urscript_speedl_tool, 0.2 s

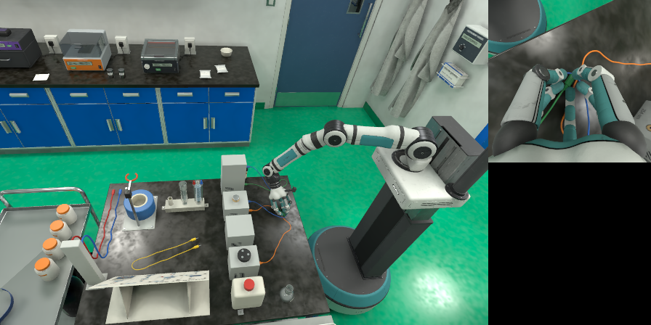R 318 1309 932, 36 76 -55, -92 20 -33, 23, tips 0 -21 147, 19 -7 147, 12 17 147, -9 14 145, -16 -7 145. Base. Camera 1330, 5 71 70, 100 -8 0

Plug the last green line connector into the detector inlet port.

speedl(in_tool([0.000, 0.000, 0.000, 0.00, 0.00, 0.00]), a=5)
rq_move(215)
set_thumb([0.000, 0.000, 0.000])
set_index([0.000, 0.000, 0.000])
set_middle([0.000, 0.000, 0.000])
set_ring([-0.004, 0.007, -0.001])
set_little([0.000, 0.000, 0.000])
set_base([0.000, 0.000, 0.00])
